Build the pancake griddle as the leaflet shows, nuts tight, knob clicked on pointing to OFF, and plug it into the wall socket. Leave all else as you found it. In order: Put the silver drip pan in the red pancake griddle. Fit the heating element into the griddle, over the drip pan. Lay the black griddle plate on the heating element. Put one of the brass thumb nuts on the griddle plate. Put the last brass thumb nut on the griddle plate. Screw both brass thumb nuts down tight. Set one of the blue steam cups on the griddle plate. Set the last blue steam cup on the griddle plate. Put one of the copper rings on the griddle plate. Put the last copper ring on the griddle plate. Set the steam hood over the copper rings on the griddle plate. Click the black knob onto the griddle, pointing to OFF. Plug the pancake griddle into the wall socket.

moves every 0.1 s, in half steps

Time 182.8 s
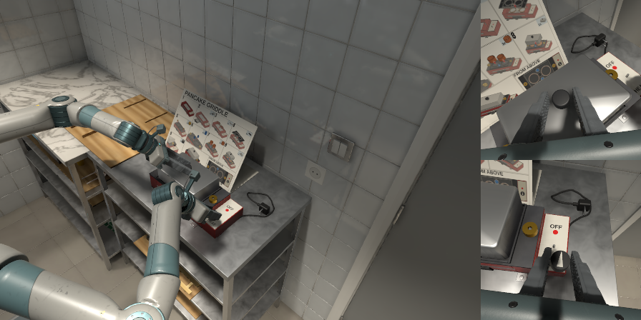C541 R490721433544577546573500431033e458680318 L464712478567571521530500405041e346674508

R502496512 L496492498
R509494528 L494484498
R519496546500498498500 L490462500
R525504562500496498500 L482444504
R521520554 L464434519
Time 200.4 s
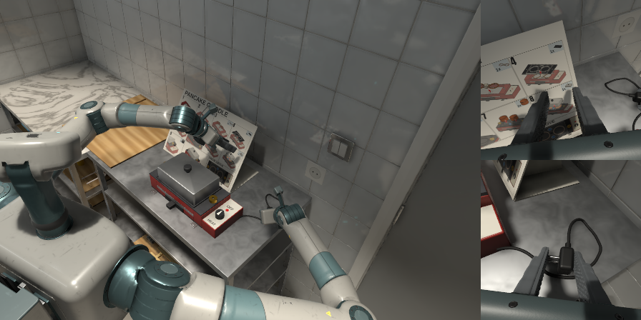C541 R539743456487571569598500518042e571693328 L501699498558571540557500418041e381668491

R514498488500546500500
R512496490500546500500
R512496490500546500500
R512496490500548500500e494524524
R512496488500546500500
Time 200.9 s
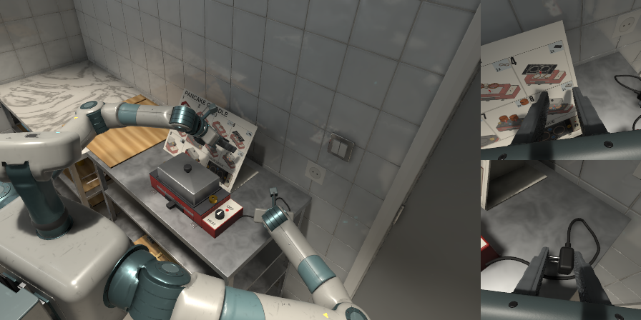C541 R542743454510571570599500485042e570698329 L501699498558571540557500418041e381668491

R510498490500540500500
R508498492500530500512
R504498494500520500500
R502496496
hold
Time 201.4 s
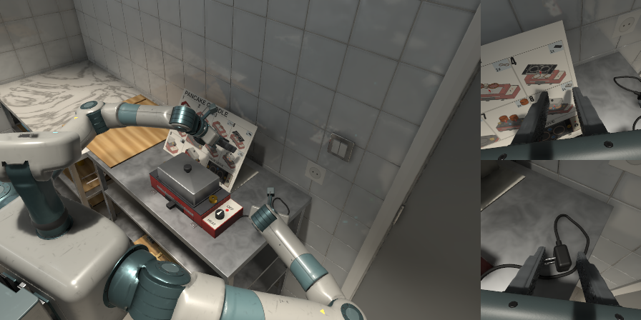C541 R544743452522571567595501468054e569701333 L501699498558571540557500418041e381667491

R498494498500500498500
R496484498
R496470496
R494454494500494500500
R494444492500486500500
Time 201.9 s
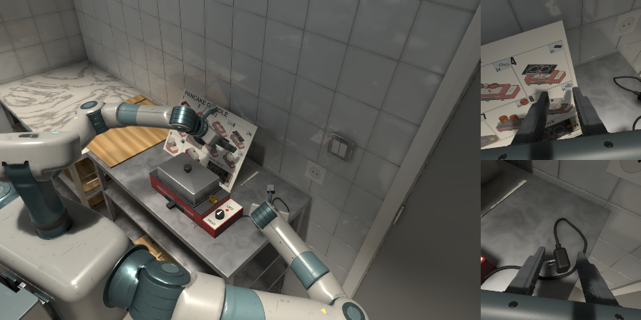C541 R543739452522571567595500469054e569700333 L501699498558571540557500418041e381668491

R492452494500474500500
R494464498500462500504
R492478500498456500500
R494484502498452500500
R494486502500450500500
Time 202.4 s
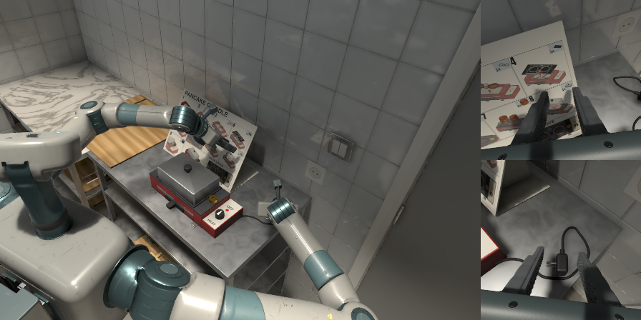C541 R542732452502572570600500497058e572692327 L501699498558571540557500418041e381668491

R496488502500450500500
R498488500500450500500
R496486500500452500500
R498488500500452500500
R498490500500450500500
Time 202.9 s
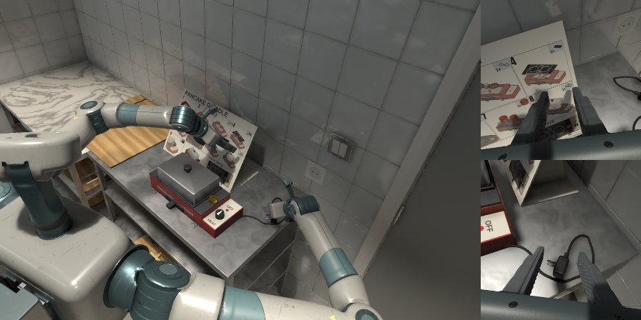C541 R542731452480572566596500529058e572687324 L501699498558571540557500418041e381668491

R498492500500450500500
R498494500498450500500
R498496498498450498500
R500498498498450498500
R500500498500450498500e497512556
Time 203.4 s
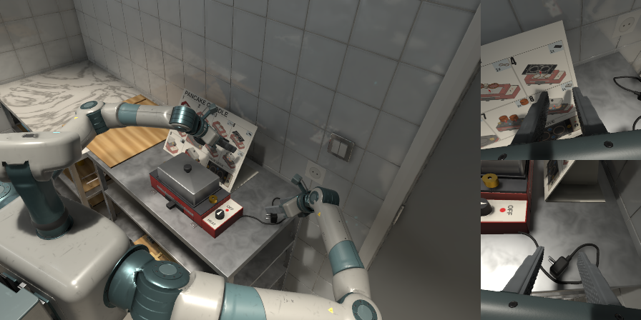C541 R543730452456573553577500564058e572689330 L501699498558571540557500418041e381668491

R502500496500450498500
R502500496500450498500
R502500496500450498500
R502502496500450498500
R502504494498452498500
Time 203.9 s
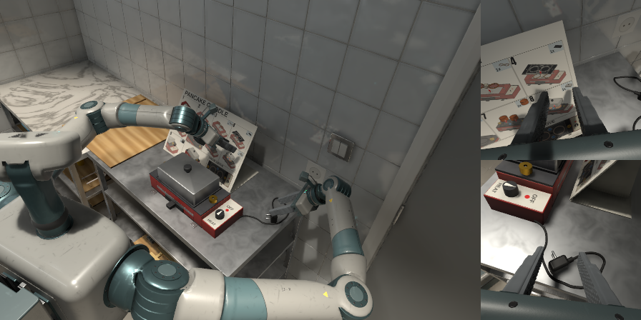C541 R544731451442573536553500585058e571691343 L501699498558571540557500418041e381667491

R504504494498452498500
R504504494498454498500
R504502496500462498500
R502502496500470498500
hold
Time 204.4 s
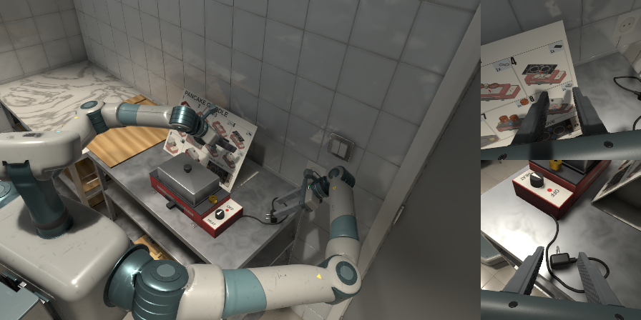C541 R545732450434574515523500597058e569691357 L501699498558571540557500418041e381667491

hold
hold
hold
R496498500500494496500
R494502500500488490500
R492504502500478484500
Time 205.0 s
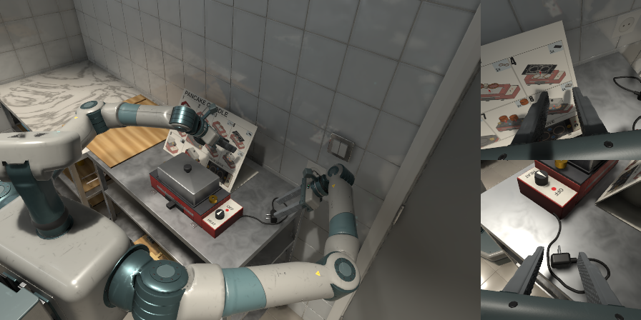C541 R545732450435575512519500598058e568691360 L501699498558571540557500418041e381667491

R490508504498470478500
R490514504498468476500
R490522502498470478500
R492532500498480484500
R494540500500488490500
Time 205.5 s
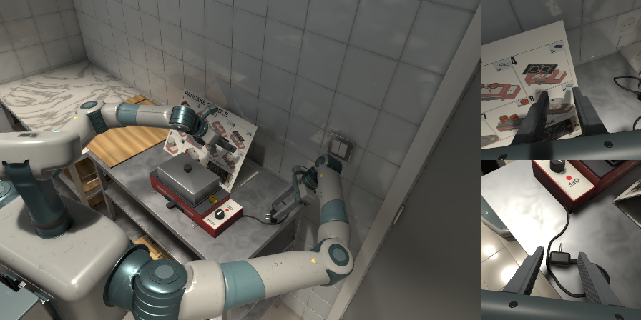C541 R544736451446584499498500600058e566689368 L501699498558571540557500418041e381667491

R496536500
R498528498500498498500
hold
hold
hold
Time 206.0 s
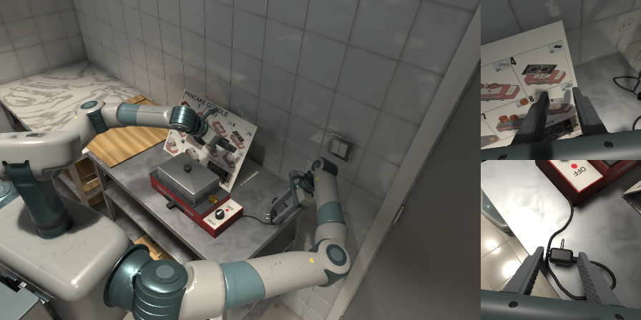C541 R544742451447585498496500600058e565691369 L501699498558571540557500418041e381667491

R496498500500500500460
R496498500500500500460
R496498500500500500461
hold
R496496498
R498486498
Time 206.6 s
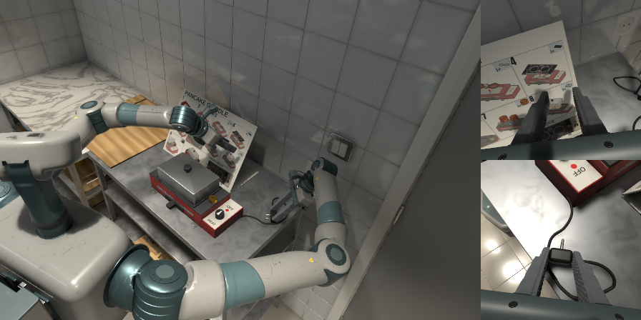C541 R544742451447585498496500600039e565691369 L501699498558571540557500418041e381667491

R498472498
R496456496498504500500
R494448494494512500500
R492450490486522502500
R492456488480530504500
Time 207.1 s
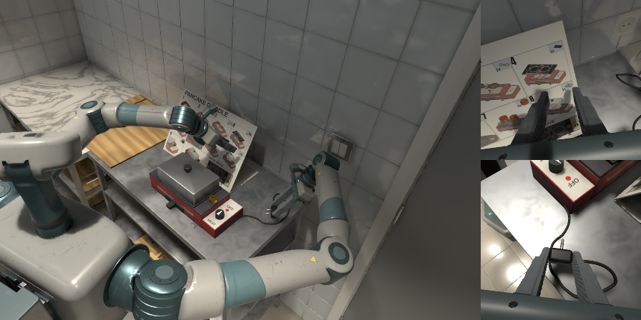C541 R543734450447585498504505600039e566688368 L501699498558571540557500418041e381667491

R490464486476536506500
R490468484474538507500
R490468484474540509500
R492468482474540509500
R494468482474540511500e508484488
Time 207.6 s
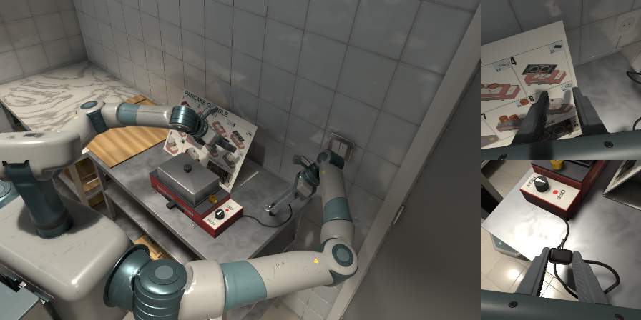C541 R542727447442581498530524592039e567686366 L501699498558571540557500418041e381667491

R496470482474540513500
R498470484476540514500
R502470484476540516500
R506470486478538516500
R510472488478538516500
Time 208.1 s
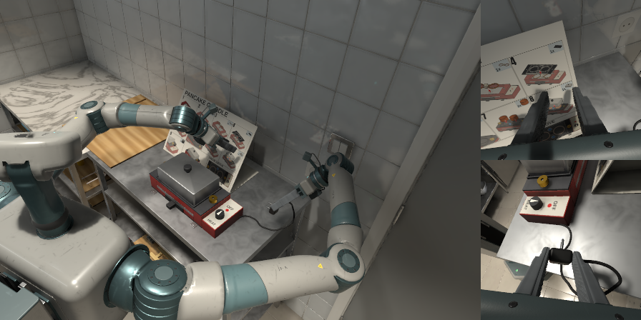C541 R542722444433574503551543575039e569683360 L501699498558571540557500418041e381667491

R512474490478540518500
R516476492480540518500
R518478498482540520500
R522480502482540520500
R524482506484540522500
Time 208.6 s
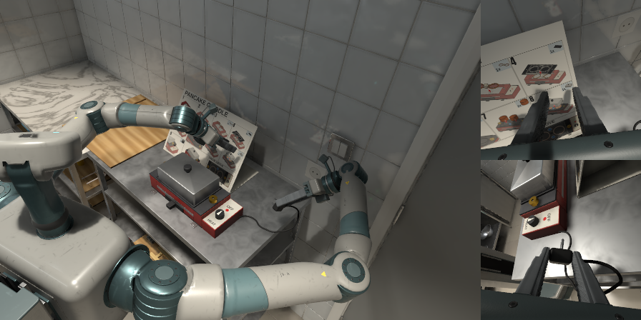C541 R547718444426565513562560551039e571684354 L501699498558571540557500418041e381667491

R524486510484540522500
R524488514486540524500
R526490517488540524500
R526492519491540526500
R524496522491540526500
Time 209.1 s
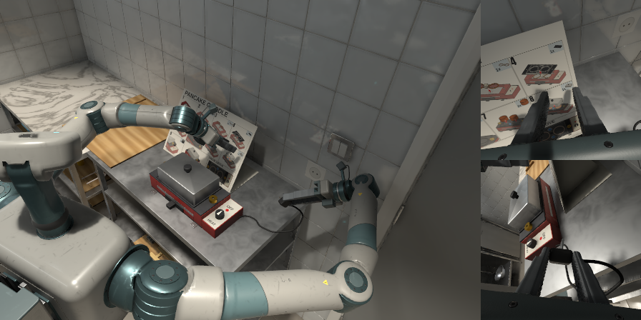C541 R553716447421553530561575526039e571686349 L501699498558571540557500418041e381667491

R524496524493540526500
R525496526493540526500
R523496528495540526500
R523498528497540526500
R523498530499540528500
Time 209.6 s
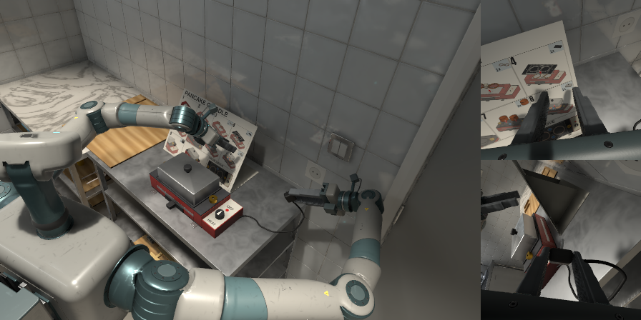C541 R558716453424540551550586506039e572689343 L501699498558571540557500418041e381667491

R525500530501540528500
R525500532501542528500
R525500530503542528500
R525498532505540528500
R523500532505540526500
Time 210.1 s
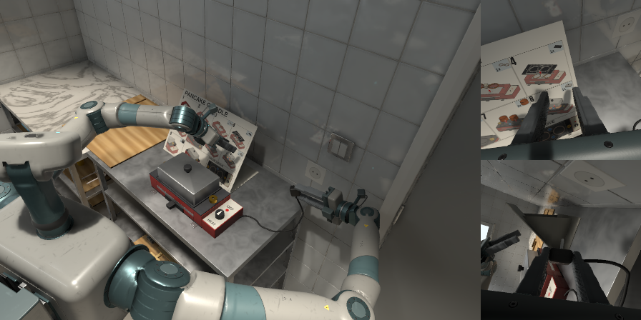C541 R564716460435525572531595496039e571694335 L501699498558571540557500418041e381668491

R525500532507540526500
R525500532509540526500
R525500532511540526500
R525500532513540526500
R525500532513540526500
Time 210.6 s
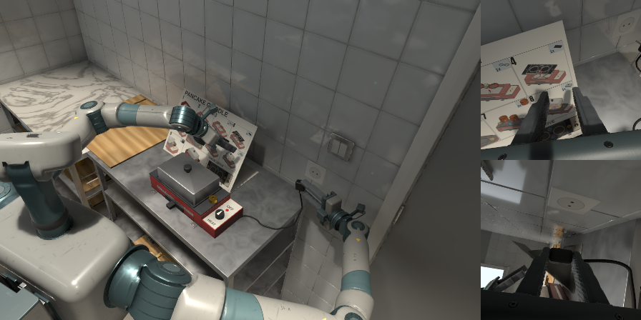C541 R569717466453511588514599495039e569700328 L501699498558571540557500418041e381668491

R525502532512538524500
R529502533508532518500
R533502535506524514500
R529498531
R523498528e499506536
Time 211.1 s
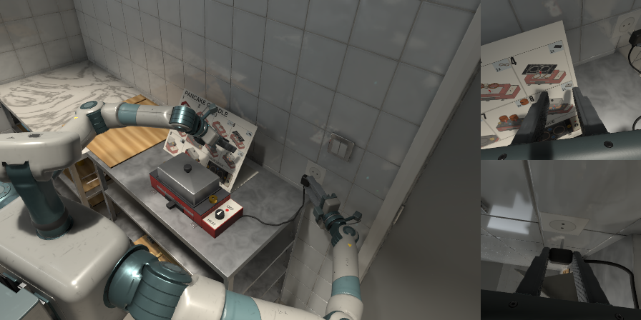C541 R576718474472500596500600500039e566708329 L501699498558571540557500418041e381668491

hold
R504496508
hold
hold
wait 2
R500496502
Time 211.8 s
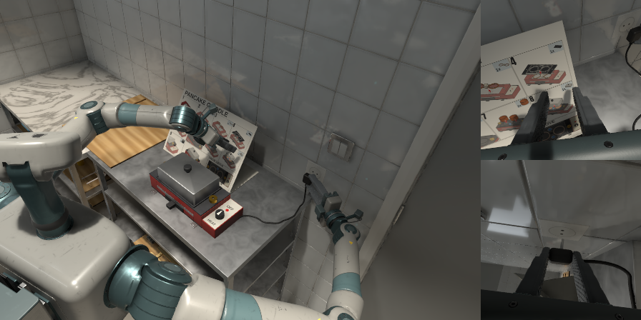C541 R577718476472500596500600500039e567707331 L501699498558571540557500418041e381668491

R504494506
R510494510502502500500
R512494514
R512494514
R510494514
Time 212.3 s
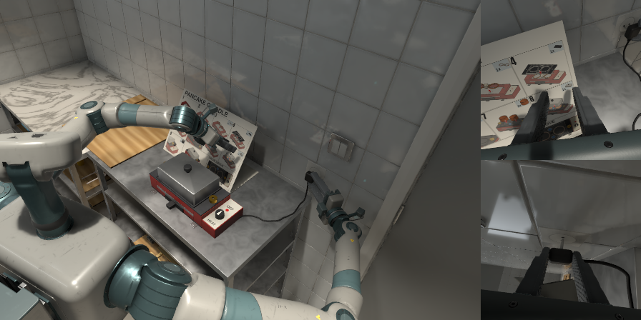C541 R580717478473499596500600500039e566708334 L501699498558571540557500418041e381668491

R508496510
R504496508
hold
hold
hold
R502498506
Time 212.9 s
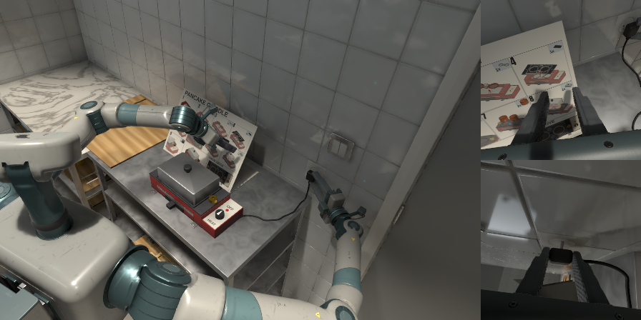C541 R581717479473500596500600500039e566708336 L501699498558571540557500418041e381668491

R506498510
R510496516500504500500
R514496522
R521496528500508500500
R523498528500508500500
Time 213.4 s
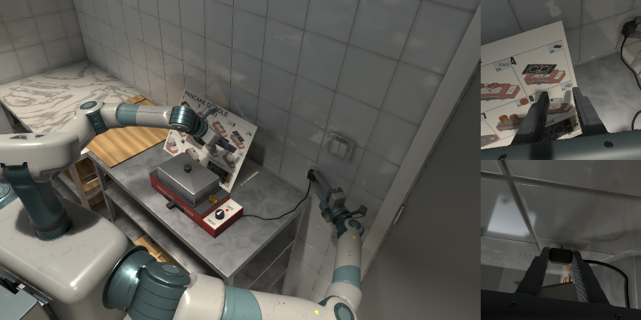C541 R582717481473499596500600501039e566708339 L501699498558571540557500418041e381668491

R523496528500510500500
R525498530
hold
hold
R512498518
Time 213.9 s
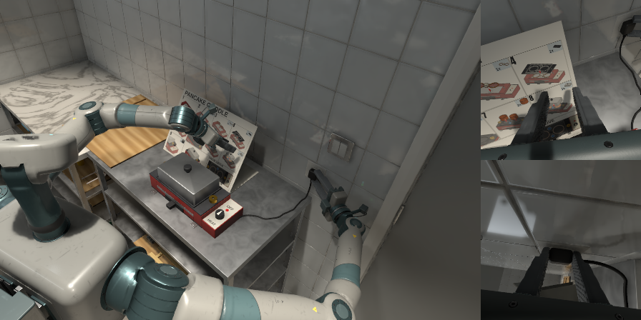C541 R583717482472499596499600500039e566708341 L501698497558571540557500418041e381668491

R504498508500508498500
R498498502500504498500
R492498494
R490498494500500500500
hold
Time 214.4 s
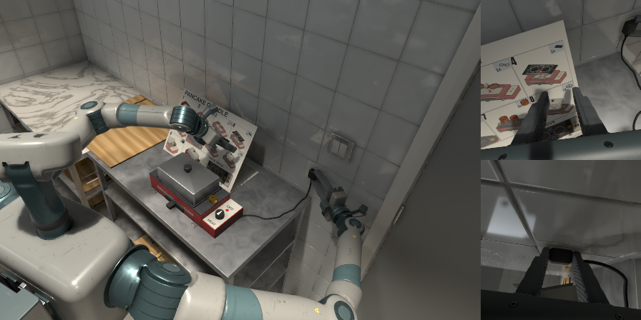C541 R583717482473499596499600500039e566708339 L501699498558571540557500418041e381668491

hold
hold
hold
hold
R496496498500500500500
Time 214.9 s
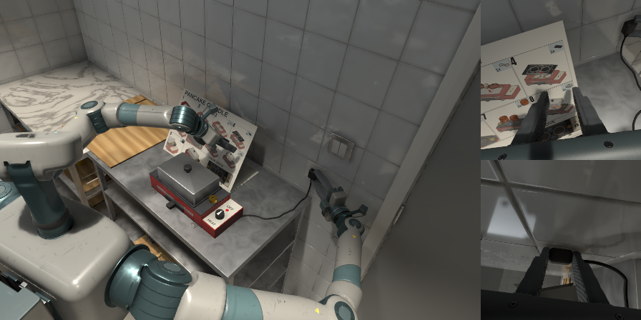C541 R583717482473499596499600501039e566708339 L501699498558571540557500418041e381668491

hold
R496496496
hold
R496496498
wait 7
R496496498500500500517
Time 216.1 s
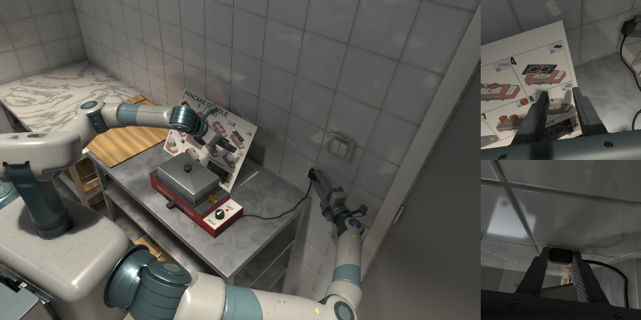C541 R583717482473499596499600500039e566708339 L501699498558571540557500418041e381668491

hold
hold
R498498500
R498498498
R498498488500500498500
R497498474
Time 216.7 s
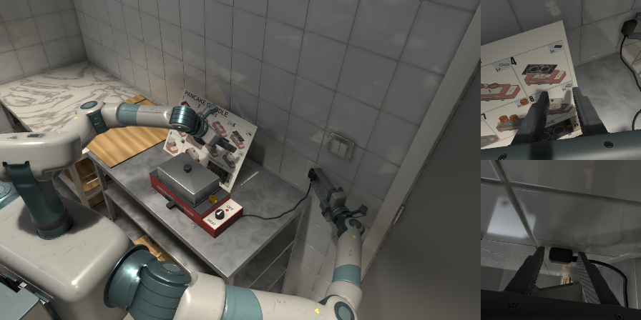C541 R583717481473500596499600500056e566708339 L501699498558571540557500418041e381668491

R501498452
R501496434
R490498416
R474496404
R452498397
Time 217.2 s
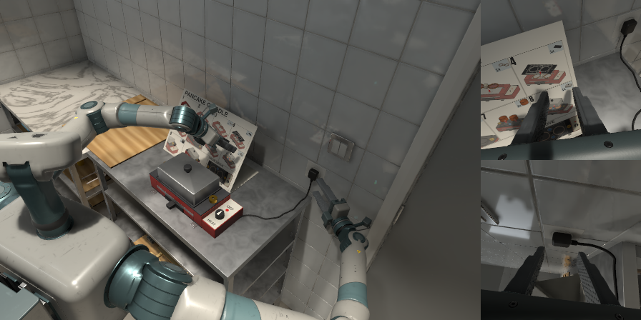C541 R583717468474500597500600500056e567706325 L501699498558571540557500418041e381668491

R440496399
R440496415
R453496437
R471498463
hold
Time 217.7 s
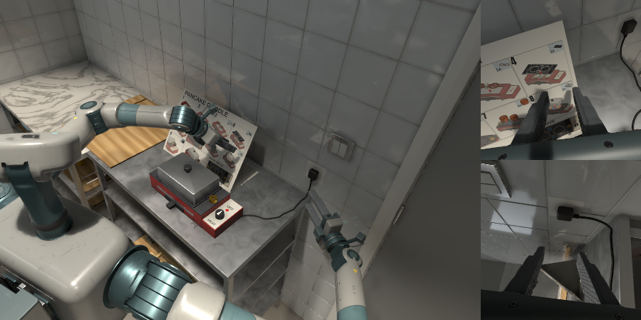C541 R573717451474500597500600500056e565702306 L501699498558571540557500418041e381668491

hold
R496496498
hold
hold
hold
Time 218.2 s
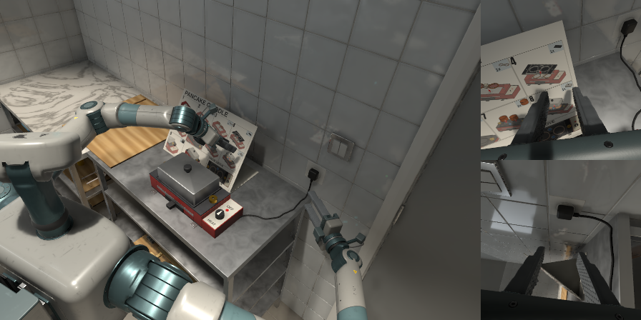C541 R572717451473500596500600500056e565702306 L501699498558571540557500418041e381668491

hold
hold
hold
hold
hold
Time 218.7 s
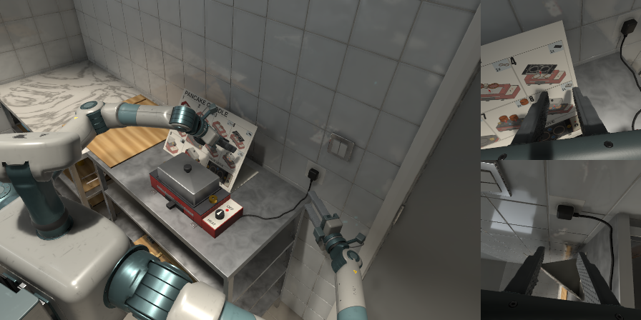C541 R572717451473500596500600500056e565702306 L501699498558571540557500418041e381668491

done
